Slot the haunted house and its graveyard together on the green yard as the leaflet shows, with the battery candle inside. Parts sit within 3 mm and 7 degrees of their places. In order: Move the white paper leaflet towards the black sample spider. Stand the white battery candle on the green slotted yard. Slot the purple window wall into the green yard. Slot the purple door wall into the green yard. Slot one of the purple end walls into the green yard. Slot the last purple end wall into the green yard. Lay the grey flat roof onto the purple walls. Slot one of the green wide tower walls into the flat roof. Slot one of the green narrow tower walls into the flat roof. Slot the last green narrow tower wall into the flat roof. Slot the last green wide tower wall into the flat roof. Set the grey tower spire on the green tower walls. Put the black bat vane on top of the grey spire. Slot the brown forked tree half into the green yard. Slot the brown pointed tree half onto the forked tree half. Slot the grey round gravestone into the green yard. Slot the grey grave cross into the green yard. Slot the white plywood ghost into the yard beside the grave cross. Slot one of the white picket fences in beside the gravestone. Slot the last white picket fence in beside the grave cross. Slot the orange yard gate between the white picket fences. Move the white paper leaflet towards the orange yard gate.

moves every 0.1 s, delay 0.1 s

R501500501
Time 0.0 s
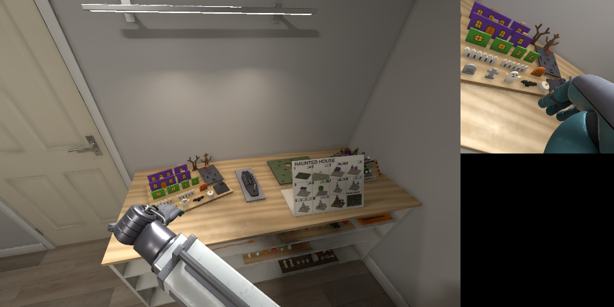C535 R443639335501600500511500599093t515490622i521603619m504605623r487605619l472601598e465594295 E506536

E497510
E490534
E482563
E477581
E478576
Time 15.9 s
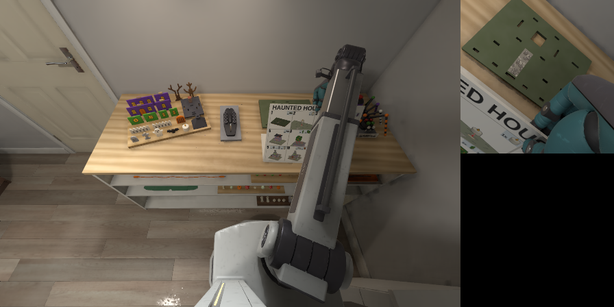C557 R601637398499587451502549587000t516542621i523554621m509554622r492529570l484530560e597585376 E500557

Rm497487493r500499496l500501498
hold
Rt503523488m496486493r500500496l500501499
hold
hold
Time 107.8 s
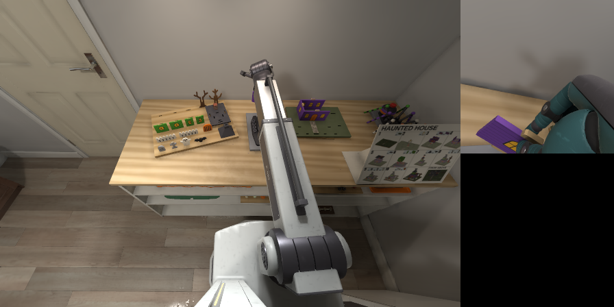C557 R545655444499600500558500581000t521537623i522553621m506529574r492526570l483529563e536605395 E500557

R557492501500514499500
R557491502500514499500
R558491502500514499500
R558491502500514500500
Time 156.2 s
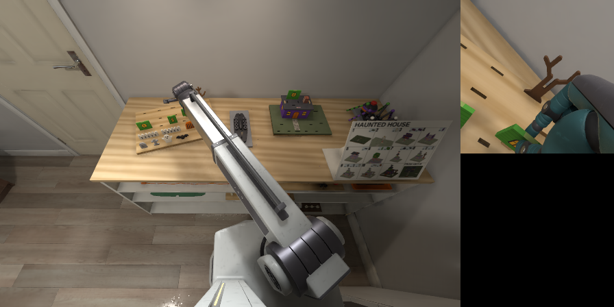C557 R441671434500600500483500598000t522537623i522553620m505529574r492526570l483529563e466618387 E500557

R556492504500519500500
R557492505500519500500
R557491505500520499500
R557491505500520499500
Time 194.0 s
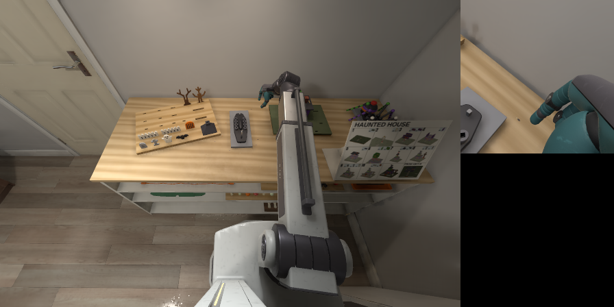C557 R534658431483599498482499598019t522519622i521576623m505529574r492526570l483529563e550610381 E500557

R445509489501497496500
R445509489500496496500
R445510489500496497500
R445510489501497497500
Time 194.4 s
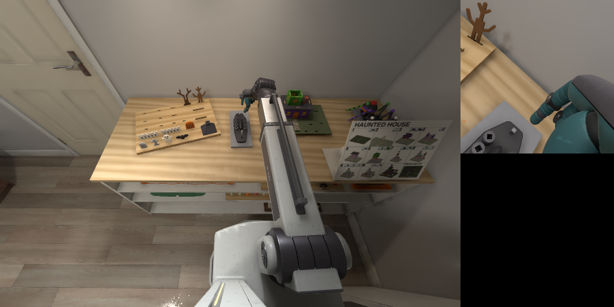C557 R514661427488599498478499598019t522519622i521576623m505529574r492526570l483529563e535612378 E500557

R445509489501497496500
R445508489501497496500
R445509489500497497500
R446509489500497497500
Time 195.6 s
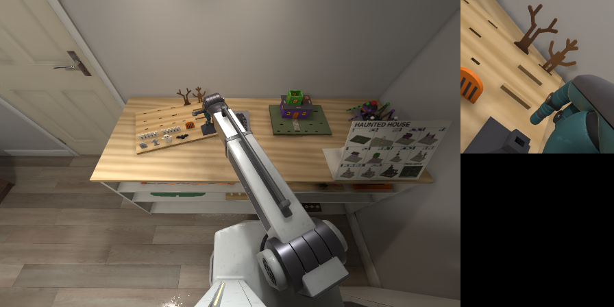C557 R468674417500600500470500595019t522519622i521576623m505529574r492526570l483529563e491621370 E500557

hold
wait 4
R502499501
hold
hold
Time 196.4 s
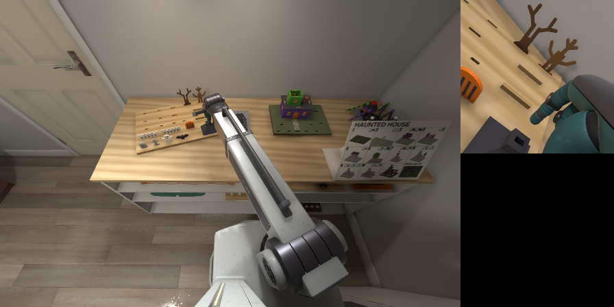C557 R468674417500600500470500595019t522519622i521576623m505529574r492526570l483529563e491621370 E500557

hold
R499507500501500500500
R499513500
R499515500
R501512500
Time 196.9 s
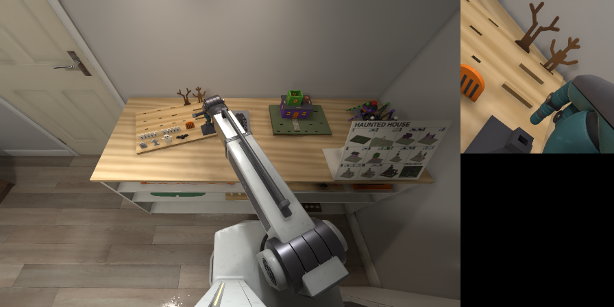C557 R468677417500600500470500595019t522519622i521576623m505529574r492526570l483529563e491625369 E500557

R501507500
hold
hold
hold
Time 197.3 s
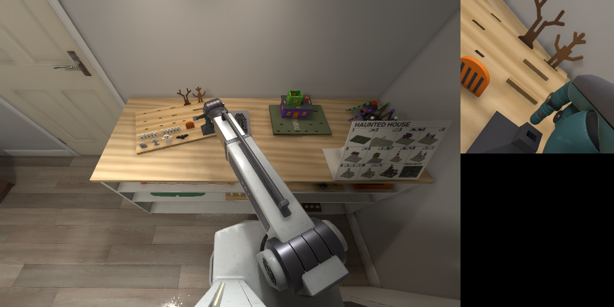C557 R468680417500600500470500595019t522519622i521576623m505529574r492526570l483529563e491626369 E500557

Rt499514500i500491500
Rt499515500
Ri500491500
Rt500505500i500491499
Rt500503500i500492499
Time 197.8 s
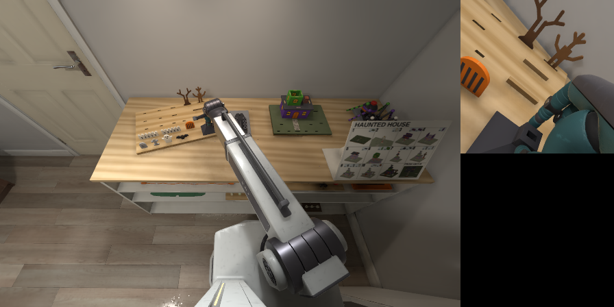C557 R468680417500600500470500595001t521532622i521567623m505529574r492526570l483529563e491626369 E500557

Rt500505500i500489498
Rt500508499i500489498
Rt500510498i499488497
Rt500512496i499486496
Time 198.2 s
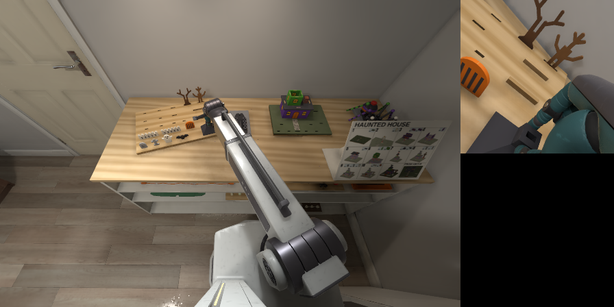C557 R468680417500600500470500595000t521532624i522564623m505529574r492526570l483529563e491626369 E500557

Rt500514495
Rt501516493i499489497
hold
R501499501
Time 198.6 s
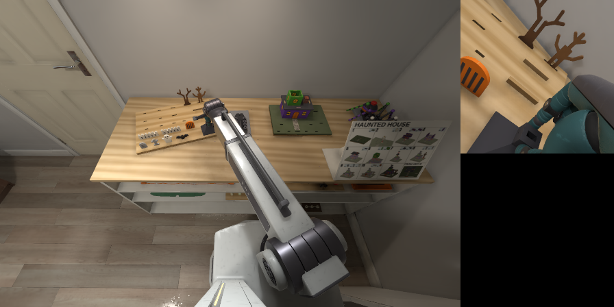C557 R468680417500600500470500595000t520533622i521565623m505529574r492526570l483529563e491626369 E500557

R501495501
R501490501
R501481500
R503473500
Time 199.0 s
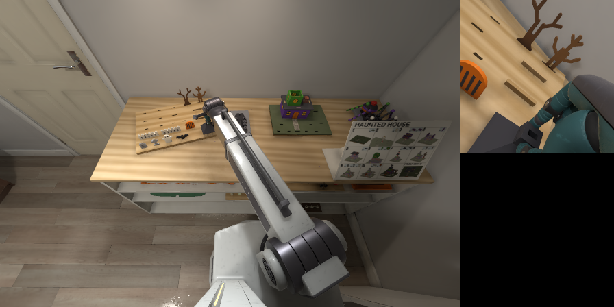C557 R468676417500600500470500595000t520534622i521566623m505529574r492526570l483529563e491623369 E500557

R515468502500501500500
R531468503500502500500
R545475505500503500500
R553481506499504500500
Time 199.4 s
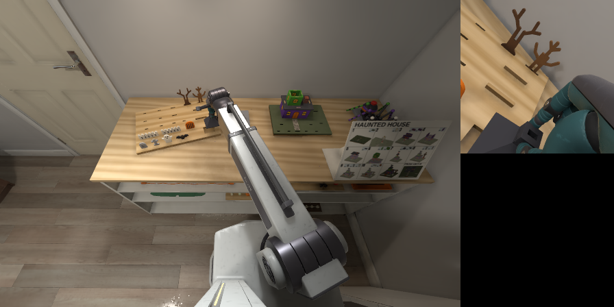C557 R479663418500600501472499596000t520534622i521566623m505529574r492526570l483529563e500613369 E500557

R557485508499504499500
R558485509500504499500
R557485510500504499500
R557485510500504500500
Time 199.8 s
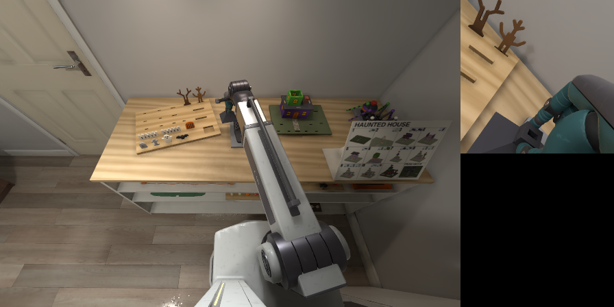C557 R502657421500600500478500597000t520534622i521566623m505529574r492526570l483529563e518608371 E500557

R557485511500504500500
R557485512500504499500
R557485514500504499500
R556485515499504499500
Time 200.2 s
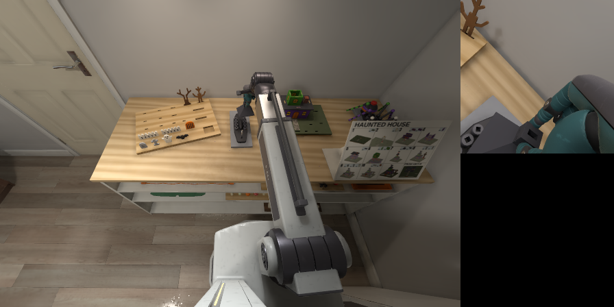C557 R525651426500600500483500599000t520534622i521566623m505529574r492526570l483529563e535603375 E500557

R556485516499504500500
R555485516500504500500
R555485517500504499500
R554484518500504499500
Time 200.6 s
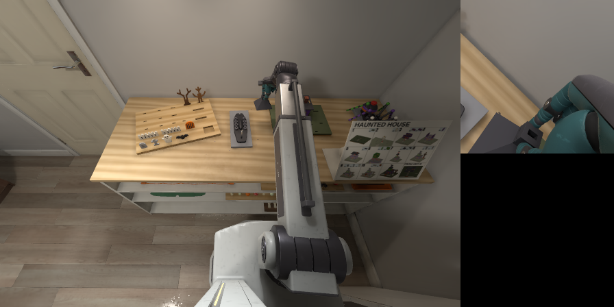C557 R548645433500600499488501599000t520534622i521566623m505529574r492526570l483529563e553597381 E500557

R554484519500504499500
R554485520500504500500
R553486521500504500500
R553485522500504499500
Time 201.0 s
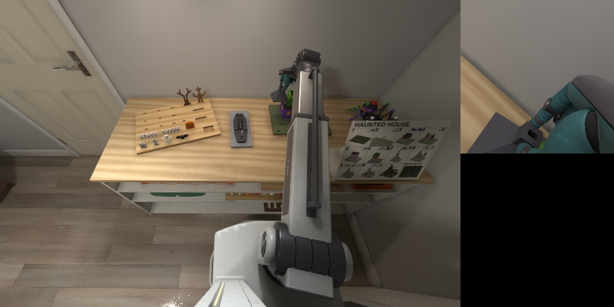C557 R570639441499600499494501600000t520534622i521566623m505529574r492526570l483529563e571591390 E500557

R549485521500504499500
R545487520500504499500
R533496515
R521505510501502500500
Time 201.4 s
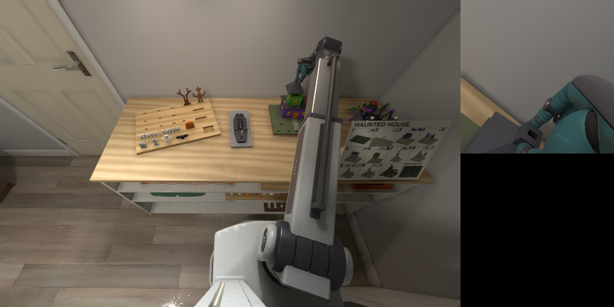C557 R588634449500600498499502600000t520534622i521566623m505529574r492526570l483529563e586587398 E500557

R509509504
R502508501
R500504500500500499500
hold
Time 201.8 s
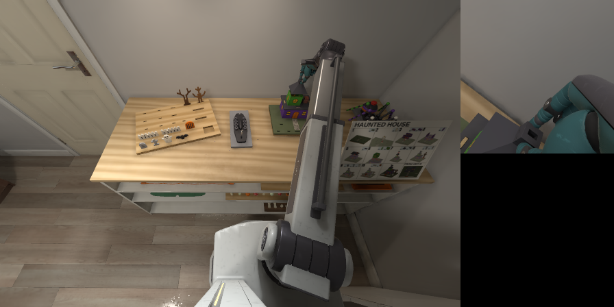C557 R590637450500600499500501600000t520534622i521566623m505529574r492526570l483529563e587590399 E500557

hold
hold
R500500501
R499500501
hold
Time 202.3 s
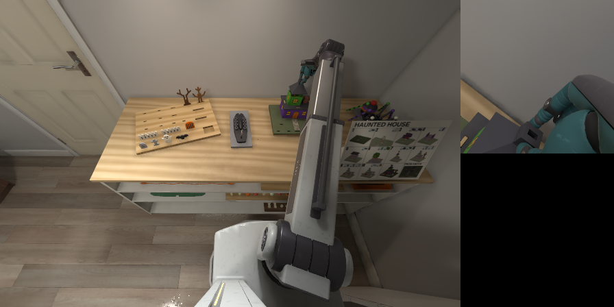C557 R590637450500600499500501600000t520534622i521566623m505529574r492526570l483529563e587590399 E500557

hold
hold
R500503500502500500500
R499505500503501500500
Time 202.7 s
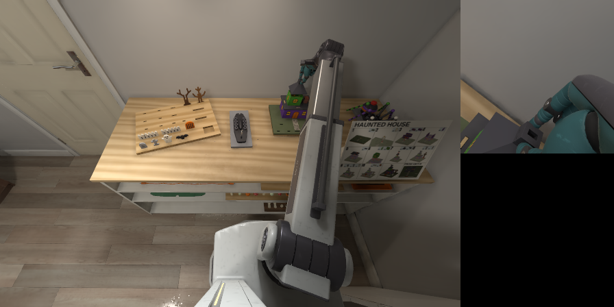C557 R590638450501600500500500600000t520534622i521566623m505529574r492526570l483529563e587590398 E500557

R499506500504501500500
R499506501
R500505500502500500500
R500504500
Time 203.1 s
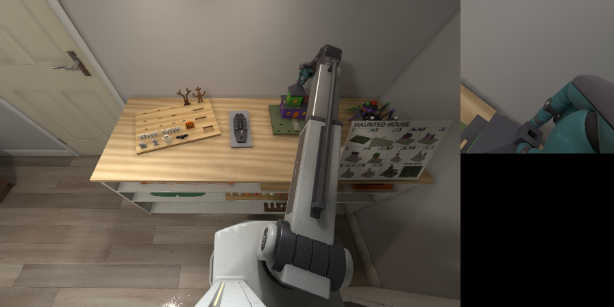C557 R590640450501600504501496600000t520534622i521566623m505529574r492526570l483529563e586593397 E500557

R500504500
R500506501
R500507501
R500507500
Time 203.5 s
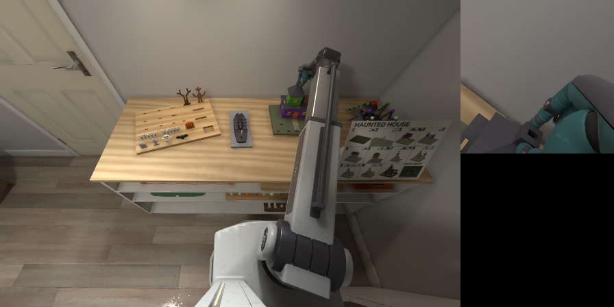C557 R590642450501600504501496600000t520534622i521566623m505529574r492526570l483529563e586596396 E500557

R500504500
hold
hold
Rt505486500i500509500
Rt508483498
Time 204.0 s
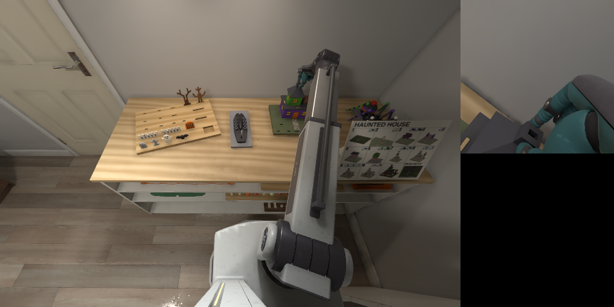C557 R590643450501600505501495600000t520534622i521566623m505529574r492526570l483529563e586596396 E500557

Rt511486498i499509500
Rt500491500i500504500
Rt494500502i501500500
Rt493503502
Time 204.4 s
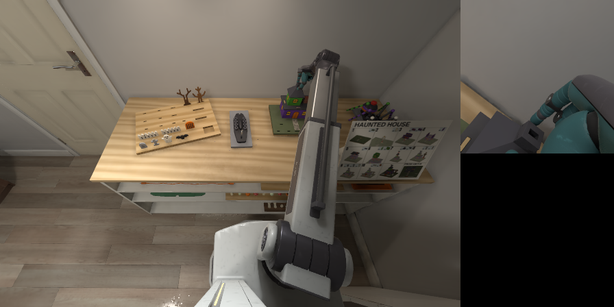C557 R589643450501600504501496600019t527518621i520576623m505529574r492526570l483529563e586596396 E500557

Rt496505501i500498500
hold
hold
hold
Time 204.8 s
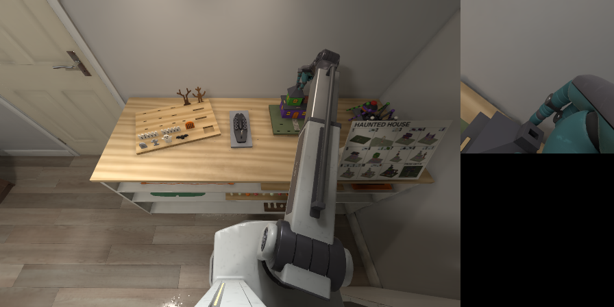C557 R590643450501600504501496600013t522523622i521574623m505529574r492526570l483529563e586596396 E500557

Rt499500500
hold
R500498501
R500488500
R497477499
R483478494500499500500
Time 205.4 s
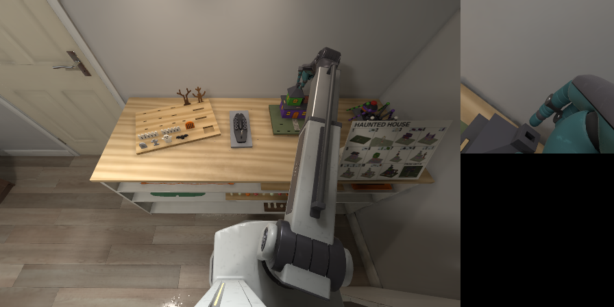C557 R589639450501600505501495600014t521523622i521573623m505529574r492526570l483529563e586592396 E500557

R466486489500498500500
R453500485499497500500
R448509484499497500500
R446515484499497501500
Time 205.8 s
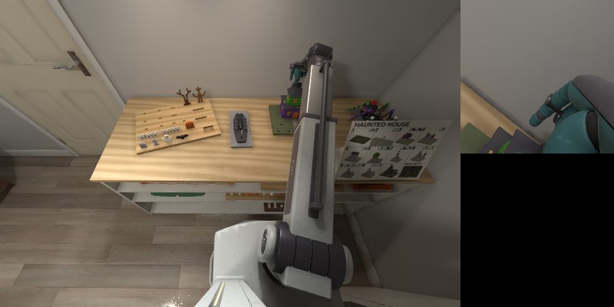C557 R572637444501600504497496600014t521523622i521573623m505529574r492526570l483529563e572591391 E500557

R446516483500497501500
R446516483499497501500
R447515483499496500500
R446515484499496500500
